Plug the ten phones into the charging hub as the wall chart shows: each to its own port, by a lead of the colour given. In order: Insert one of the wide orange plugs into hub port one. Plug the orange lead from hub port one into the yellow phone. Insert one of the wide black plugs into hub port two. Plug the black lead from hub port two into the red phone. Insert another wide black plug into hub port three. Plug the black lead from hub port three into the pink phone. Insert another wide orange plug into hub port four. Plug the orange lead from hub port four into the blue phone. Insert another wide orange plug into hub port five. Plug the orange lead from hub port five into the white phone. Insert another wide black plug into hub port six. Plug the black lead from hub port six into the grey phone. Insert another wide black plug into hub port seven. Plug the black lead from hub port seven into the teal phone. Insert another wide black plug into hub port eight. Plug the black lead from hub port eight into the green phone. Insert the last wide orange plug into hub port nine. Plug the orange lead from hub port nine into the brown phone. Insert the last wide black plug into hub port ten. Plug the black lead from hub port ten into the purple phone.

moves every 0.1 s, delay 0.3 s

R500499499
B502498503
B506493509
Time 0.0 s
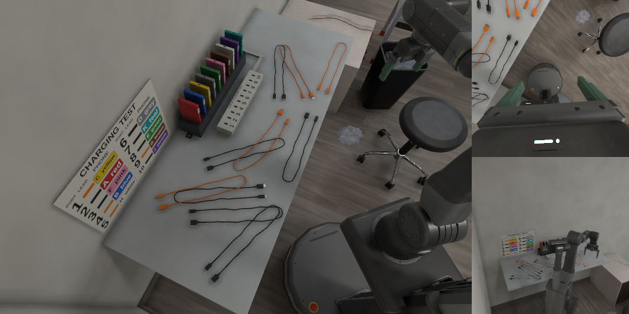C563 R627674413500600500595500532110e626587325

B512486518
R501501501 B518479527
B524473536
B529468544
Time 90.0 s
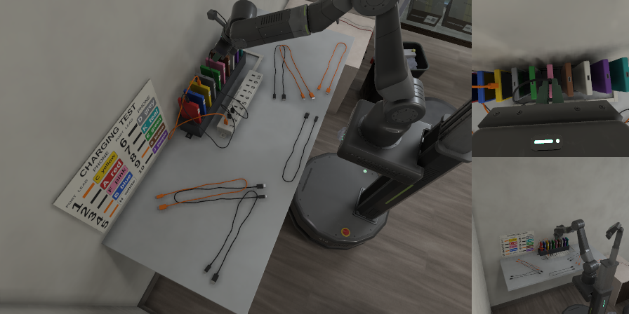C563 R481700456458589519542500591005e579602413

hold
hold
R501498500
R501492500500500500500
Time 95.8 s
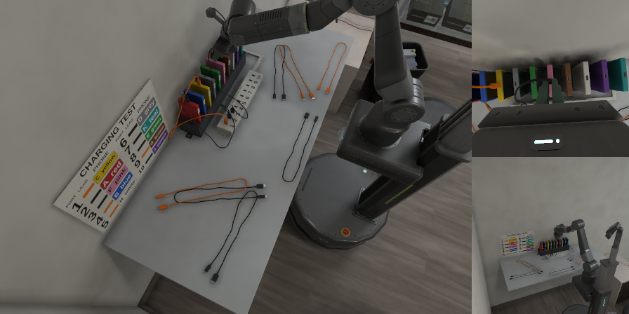C563 R481699456460590518542500591005e580602413

R501504500
R501505500
R502507500
R501510500
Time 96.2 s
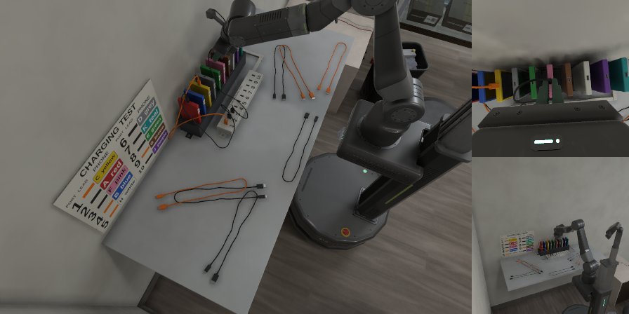C563 R481700456460590518542500591005e579602414

R501512500
R501513500
R501512500
R501509500
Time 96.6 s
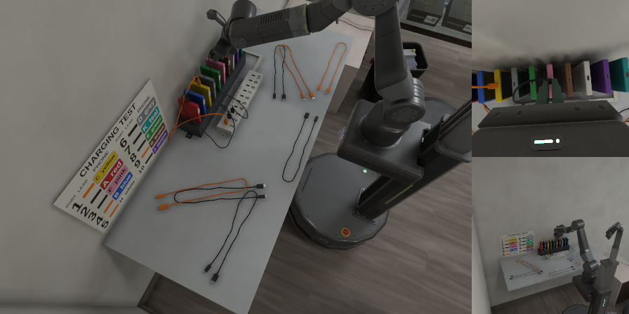C563 R481700456459589519542500591005e579602414

R501505500
R501504500
hold
hold
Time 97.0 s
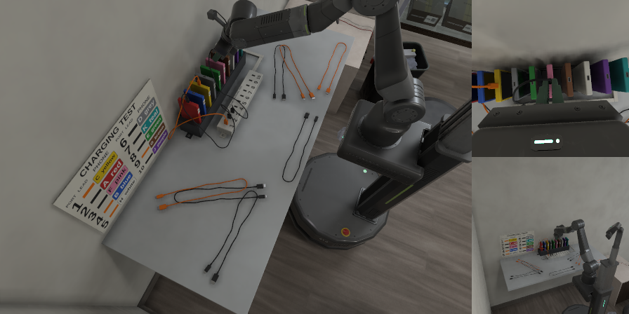C563 R481700456458589519542500591005e579602413

R501501500500500500500
R501498500
R501495500
R501493500500500501500
R501496500502500504500
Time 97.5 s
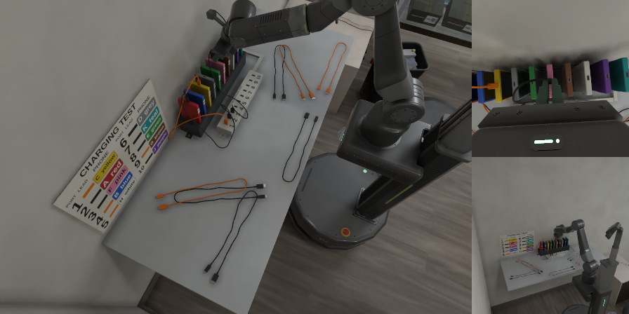C563 R481700456459589519542500591005e579602414

R500500500503500506500
R500501500502500505500
R501502500
R501503501
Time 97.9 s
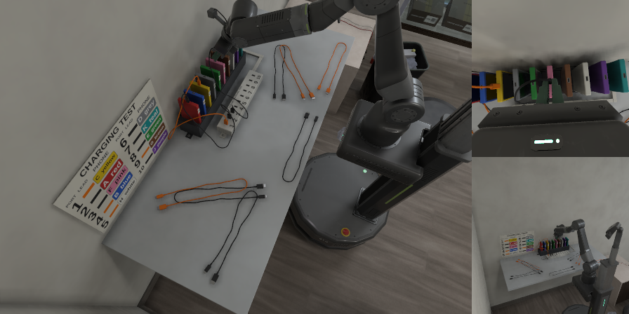C563 R481699456456588520542500591005e580602413

R501504500
R501506500
R502508500
R502510500
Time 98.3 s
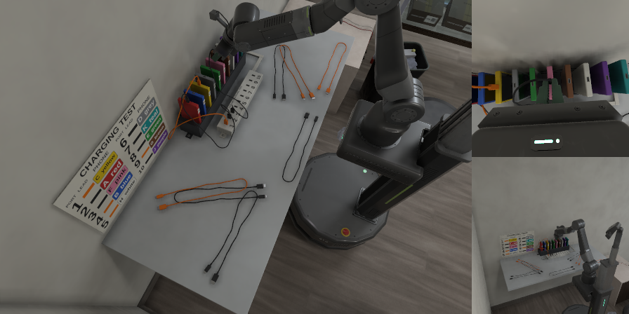C563 R481700456454586521542500591005e581601413

R501512500
R501513500
R500510500
R501503500
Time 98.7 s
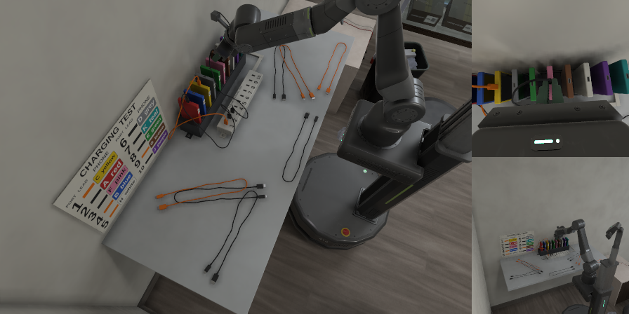C563 R481700456452585522541500591005e580601413

R500499500
R500498500
hold
hold
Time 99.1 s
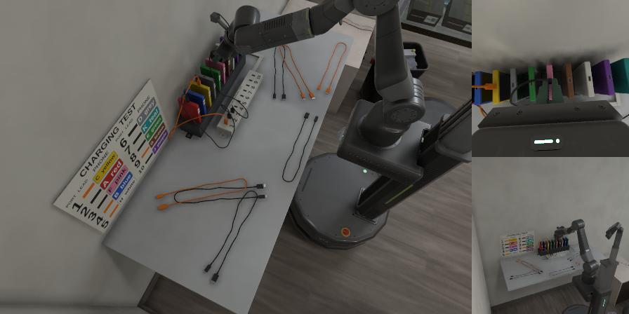C563 R481702456453586521542500591005e580602413

hold
hold
R502498500
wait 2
R501498500
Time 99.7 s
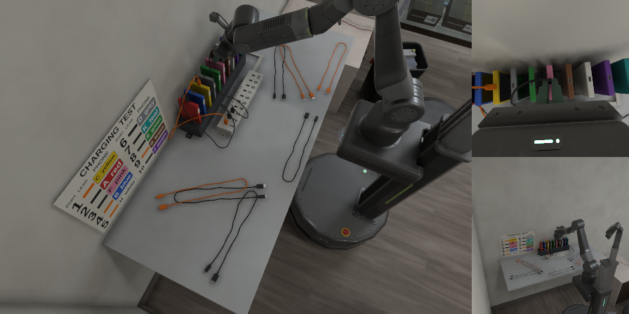C563 R481702456454586521542500591005e580602413

hold
hold
R501498500500500500512
hold
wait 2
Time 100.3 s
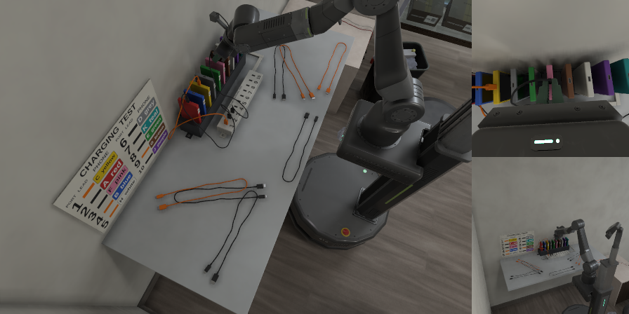C563 R481702456454586521542500591005e580602413

hold
hold
hold
R504495499
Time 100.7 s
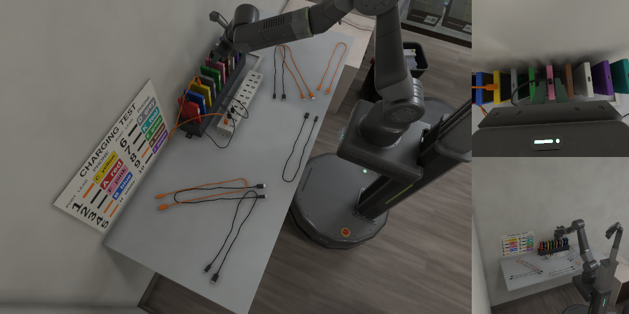C563 R481701456454586521542500591017e580602413

R508487497
R514474494500500499500
R519463492499500498500
R523457491497500493500
R525456491494500487514
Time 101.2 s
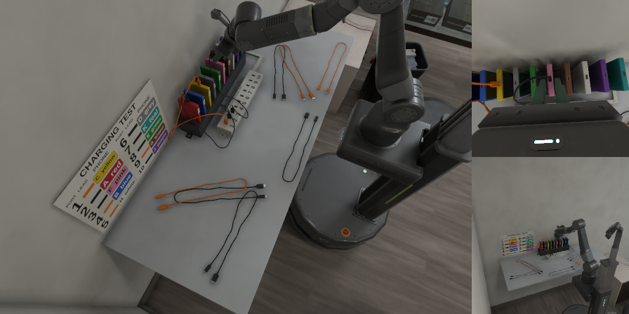C563 R483697455454586521542500591017e582600412

R534463495492502483500
R548474499490505480500
R559485504489509478500
R565495507487511476500
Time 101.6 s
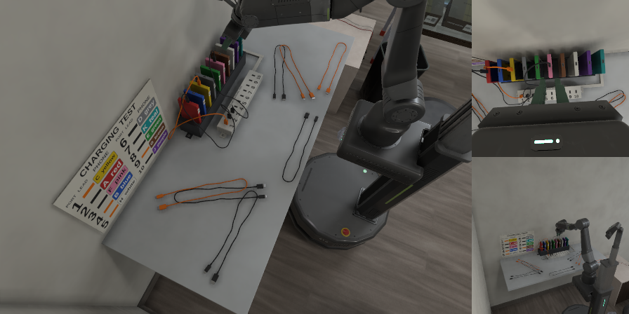C563 R493679451466593516542500591017e593594410

R566505508485513475500
R565514508484514475500
R562524508482515476500
R557534507480515477500
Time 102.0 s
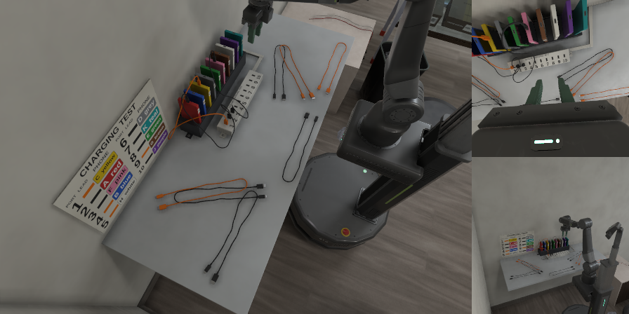C563 R519674453499600500554501584031e599592412

R551543507479515478500
R545549506479516479500
R543552505479515481500
R542553505480514484500
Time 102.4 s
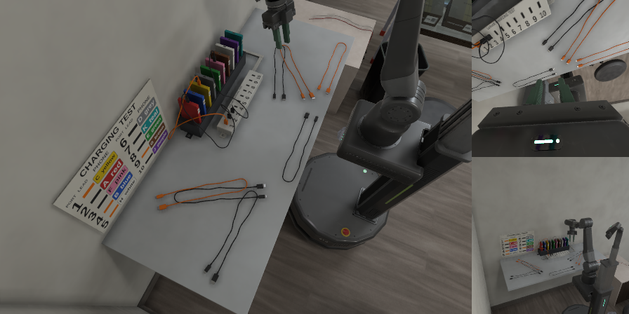C563 R544686455529591469572501570031e597594421

R542552505481513488500
R541551505483511490500
R536548501488508493500
R529543497493505496500
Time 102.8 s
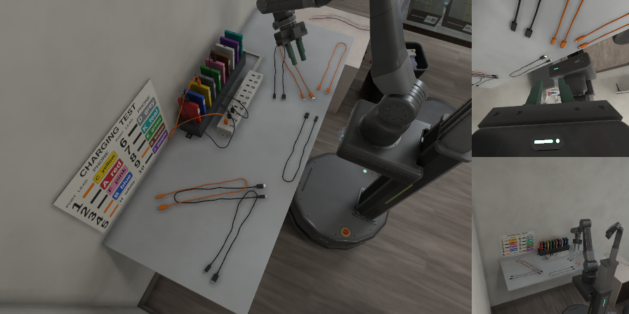C563 R563709458539566436586500552031e585606439

R520533493496502498500
R510523491
R504514492
R503508494
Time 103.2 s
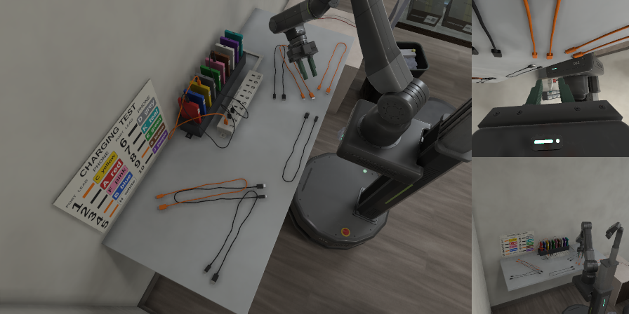C563 R577729458536550421591500542031e580620458

R502504497501500500500
hold
hold
hold
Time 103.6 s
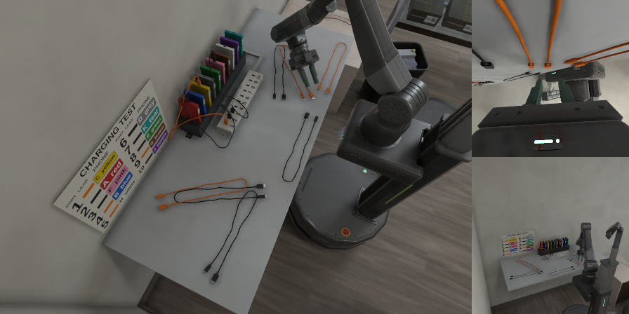C563 R579735455536550421591500542031e578624460

hold
R500500499
R499500498
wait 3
R501503497500502500493
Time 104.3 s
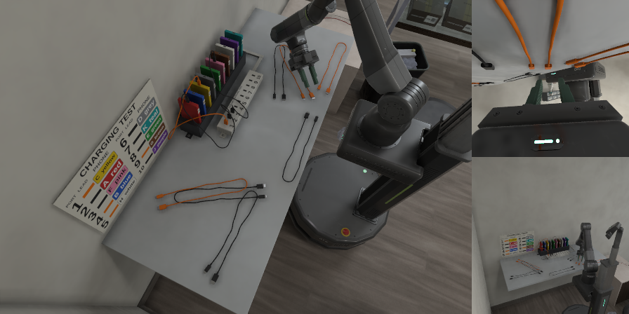C563 R579736455536550421591500542031e577625460

R502507494500505500500
R502511492500507500500
R502512491500508500500
R503512492
R503510493
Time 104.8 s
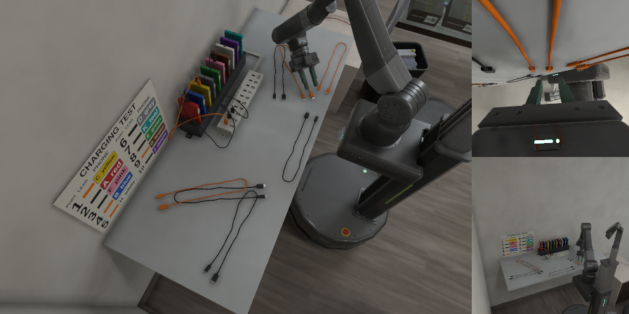C563 R579738453532550419593500537031e577625461

R502507494
R501505496
hold
hold
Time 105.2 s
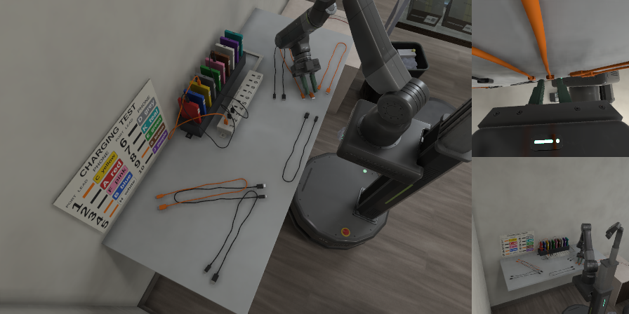C563 R580743450528550418595500532024e577628464

R501499499500501500475
hold
hold
hold
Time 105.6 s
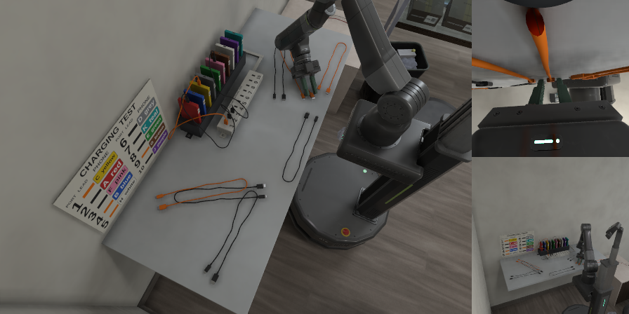C563 R580744449527550418595500532024e576629464

hold
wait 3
R500493500
R499485502501499500500
R495473502505492502500
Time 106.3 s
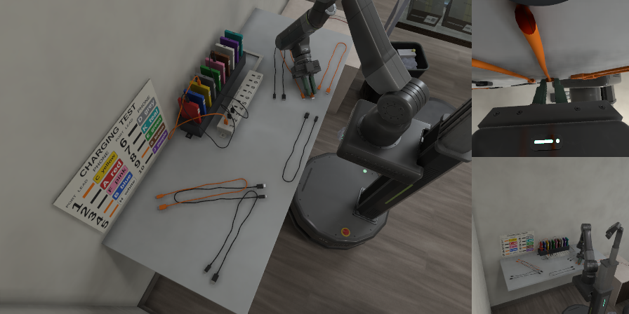C563 R580744449527550417595500531014e577629464

R489464499510483505500
R479465490514475508500
R471472483517469511500
R468477480517467514500
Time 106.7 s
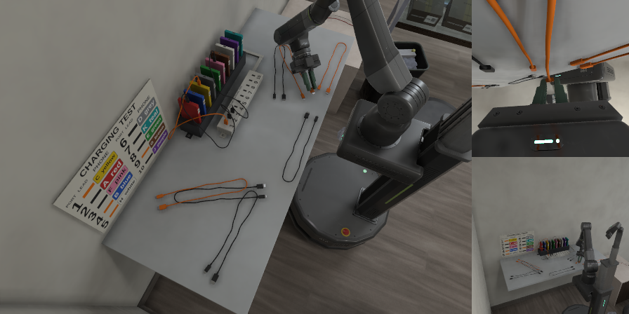C563 R578735451533555423592500539014e578623459

R470480481515466517500
R472483482512466519500
R472486482510467520500
R472489483507467521500
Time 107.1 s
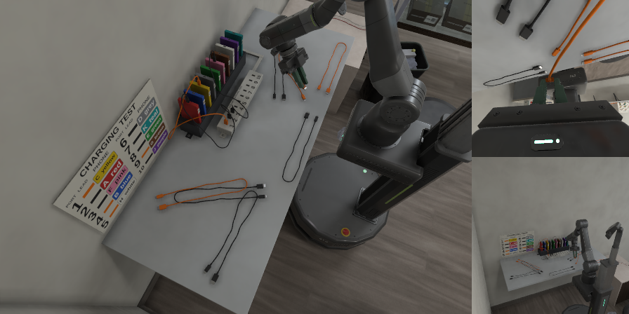C563 R565723444549578460564500577014e579607432

R472492483504467522500
R471495483501467523500
R471498483499466523500
R471502483496467523500
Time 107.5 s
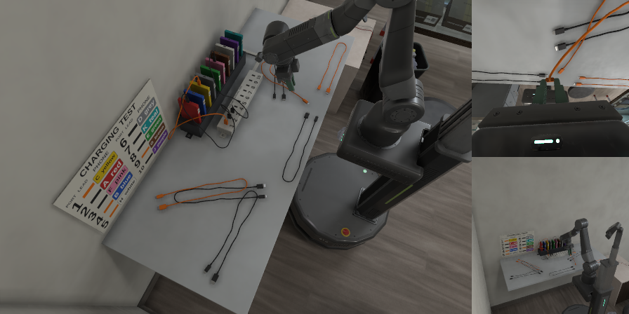C563 R552718436533594494517500599014e589597413

R471504482493467521500
R472505483491469519500
R473506485489472517500
R475507487488474514500
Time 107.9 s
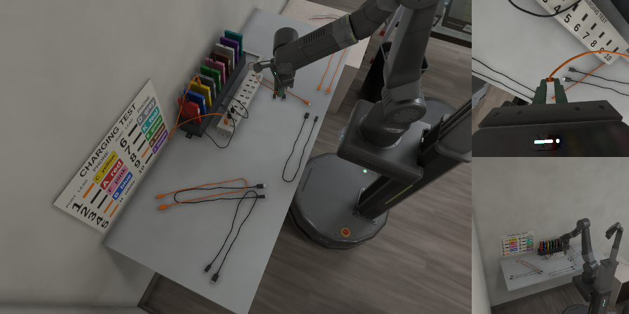C563 R539718429500600500466500594014e598592406

R476509489488475512500
R478512494487476511500
R479515500487477510500
R479518506488481507500
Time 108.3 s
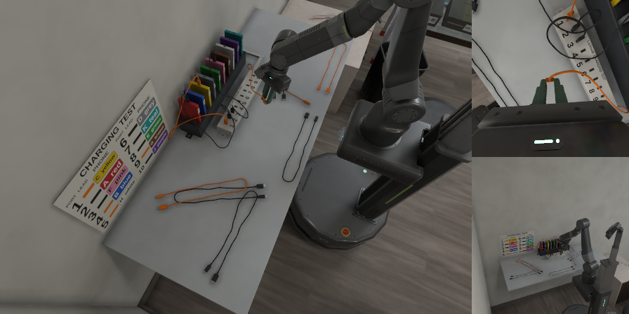C563 R527721422481596481429500571014e596593408

R478519510491486504500
R479513510495493502500
R481507509
R487502506500500501500
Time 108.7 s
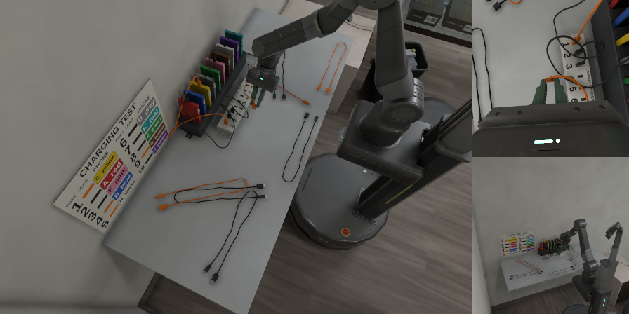C563 R517728423479588458411500545014e582601417

R492501504
R496500502
hold
hold
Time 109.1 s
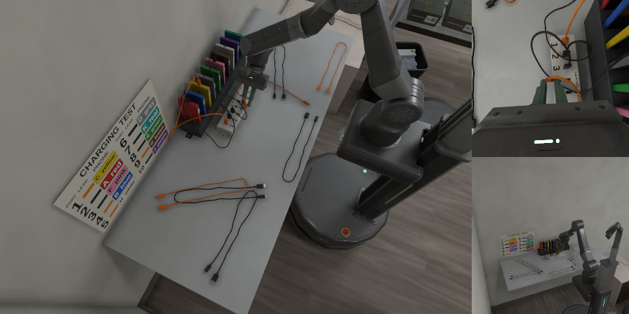C563 R510731426479587454409500541014e574608422

hold
hold
hold
R502499500
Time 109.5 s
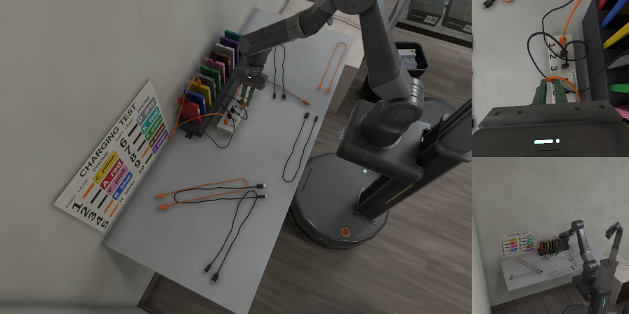C563 R509731427479587454409500541014e573608423

hold
hold
hold
hold
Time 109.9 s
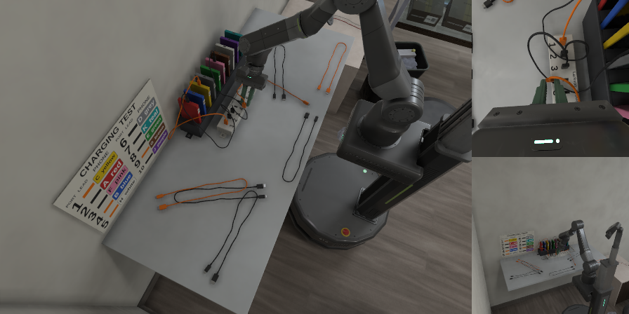C563 R509731427479587454409500541014e573608423

hold
hold
hold
hold
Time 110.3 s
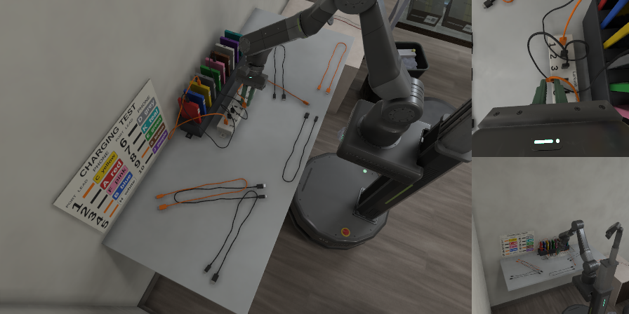C563 R509731427479587454409500541014e573608423

R500500501
R494501503
R489501505
R487501506
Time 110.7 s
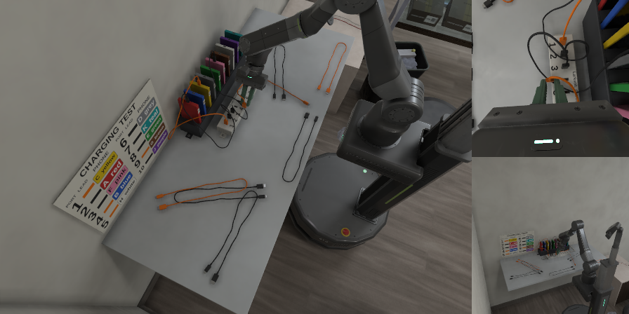C563 R509731427479587455409500541014e573608423

R487500506
R490500504
R493500503
R496501502
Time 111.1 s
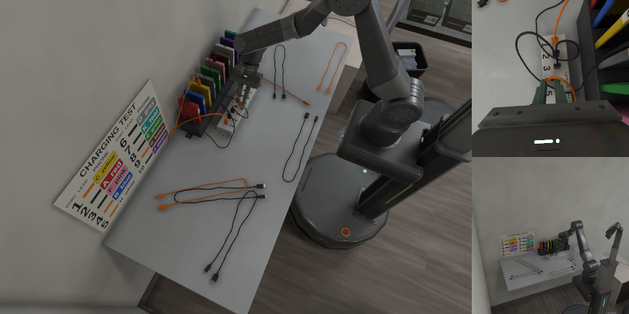C563 R504732429479587454409500541014e571611424

R498502501
R500503500
R501504499
R501506499
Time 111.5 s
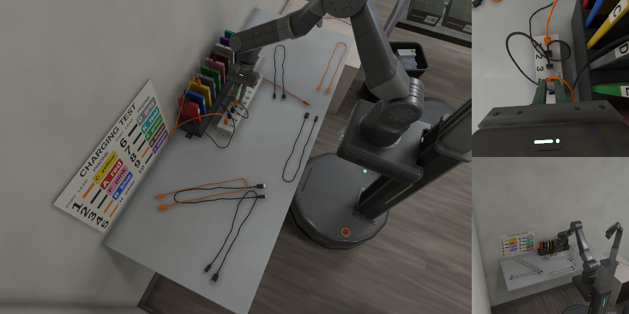C563 R501733431479587454409500541014e569613425

R501508500
R501509500501500500500
R501510500
hold
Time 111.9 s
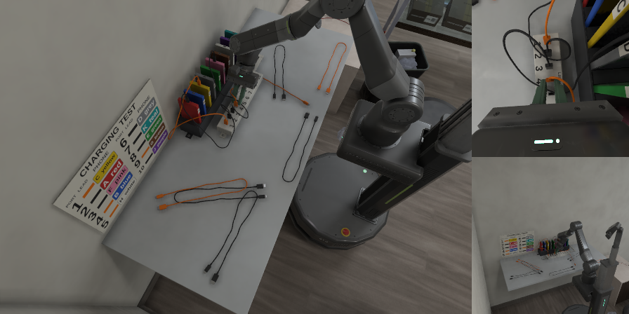C563 R501734430479586454409500541014e568614425

hold
R501502500
R501499500
R501498500
hold
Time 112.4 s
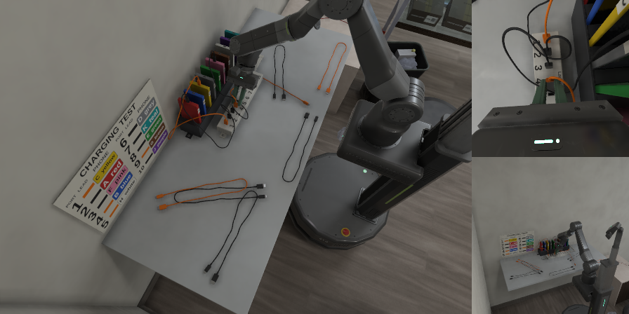C563 R501736430478586454409499541014e567615426

hold
R501498500500500500510
R501498500500500500509
hold
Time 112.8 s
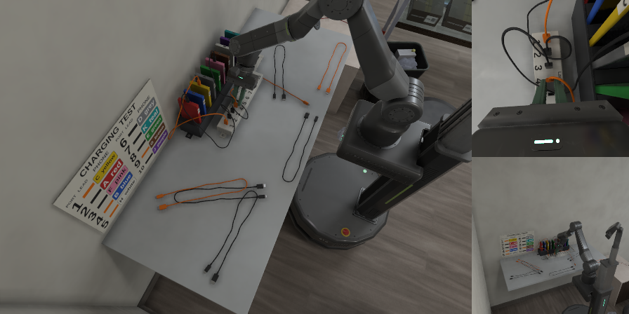C563 R501736430479587455409500541014e567614425

hold
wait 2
R502496502
R503490505
R506478511503500499500
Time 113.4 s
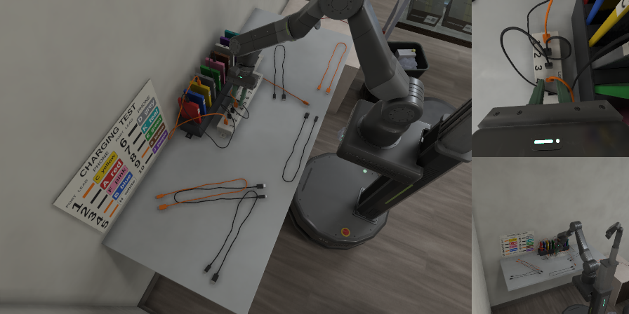C563 R501735430479587455409500541023e567614425

R508466516508499496500
R514461517516502492500
R522463515525507488500
R532472509527514486500
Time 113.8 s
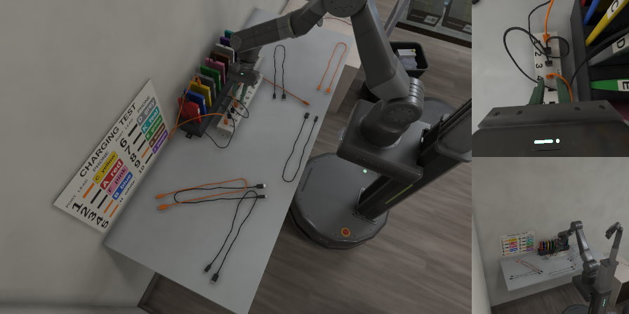C563 R502731433480588457409500541023e570611425

R539486501522523487500
R544496496513531490508
R547499494505537495500
R547500496502540499500
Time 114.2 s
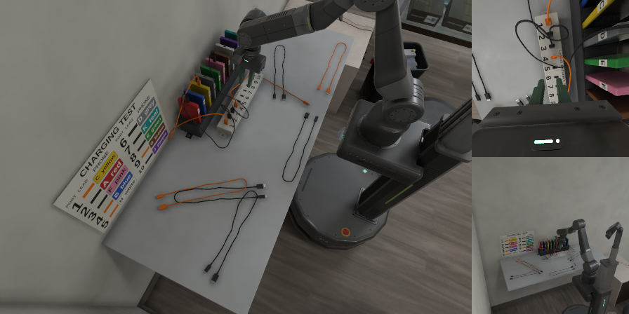C563 R511715439493599487414500551023e582601415

R546500498501541500500
R543500502500540496500
R539500507501538490500
R534502510501534482500
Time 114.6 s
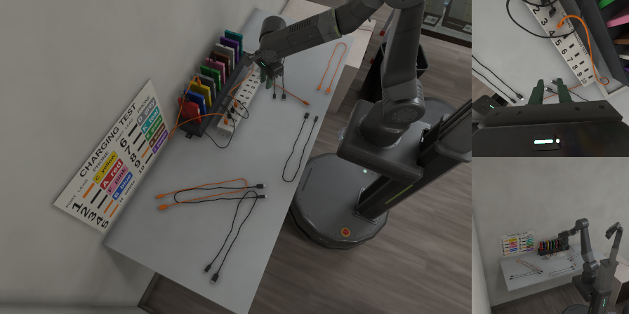C563 R531714437500600501453499588031e594594409

R529505510498528474500
R525509509494525468500
R522513508491523466500
R522516508488521466500
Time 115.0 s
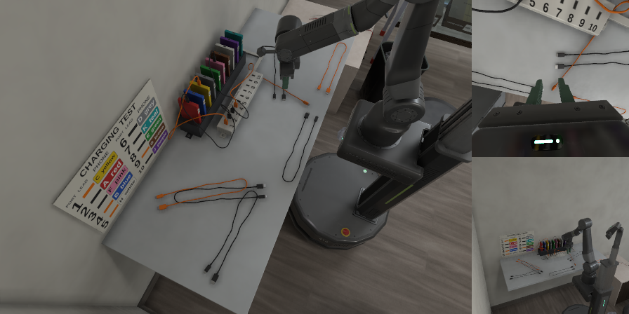C563 R548715439514599499508500600031e599592410

R522518508484520467500
R523521506484517472500
R523525503487514479500
R520524498491509487500
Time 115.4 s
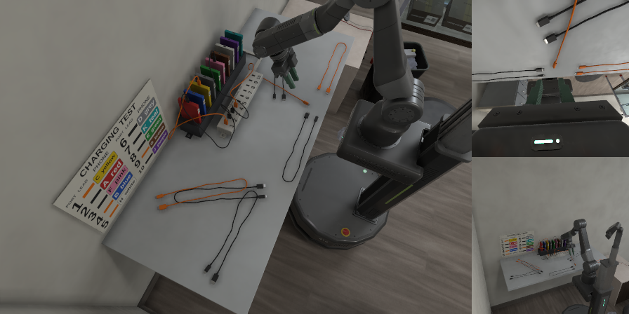C563 R558720443555580474543500590031e578605423

R514520495496504495500
R509514495
R505509496
R503505498
